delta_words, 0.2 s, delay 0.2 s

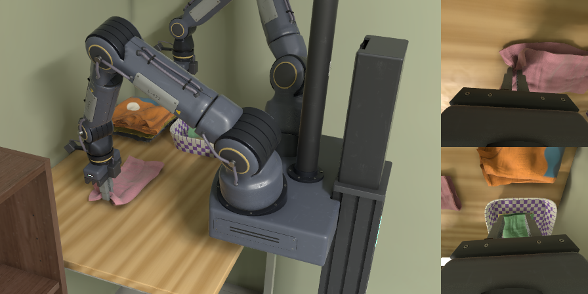R -99 706 1662, 0 100 0, 27 0 96, 45. L -284 844 1275, 5 99 13, 37 -14 92, 8. Base. Camera 866, 1 48 88, 100 -3 0

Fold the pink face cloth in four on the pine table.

R right 0 L right 7 up 22 away 13 tipnear 1 ccw 1 tipleft 1 close 4
